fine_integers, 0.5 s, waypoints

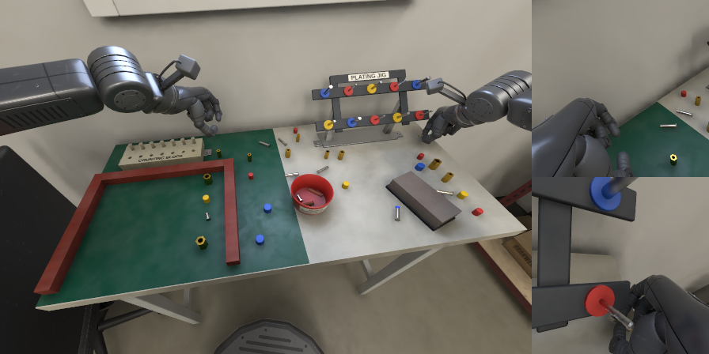R 684 -384 10, 6 13 -99, 91 -42 0, 0, tips 18 37 105, 20 54 107, 6 44 65, -10 40 58, -21 41 52. L 567 182 100, 8 -38 -92, -100 -3 -8, 11, tips 17 -28 106, 18 -66 108, 6 -44 74, -10 -40 65, -22 -39 59. Base. Camera 162 10 406, 64 9 -76, 12 -99 -2
68389,-38437,956,-25804,-16481,-1801,0,1774,3697,10547,1974,5407,10750,640,4362,6511,-955,4001,5803,-2139,4087,5245,56668,18196,10014,20528,-20330,4869,1144,1723,-2828,10630,1757,-6557,10762,597,-4386,7406,-1000,-4014,6523,-2153,-3890,5871,0,0,0

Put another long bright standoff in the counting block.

59977,-35396,3956,-21972,-21327,-1221,144,1874,4197,10347,2028,4929,10500,640,4462,6311,-959,4079,5731,-2129,4166,5176,54187,8440,13614,18385,-17827,7756,1138,1717,-2820,10630,1686,-6524,10740,669,-4399,7360,-1002,-4019,6599,-2069,-3896,5969,11,18,0
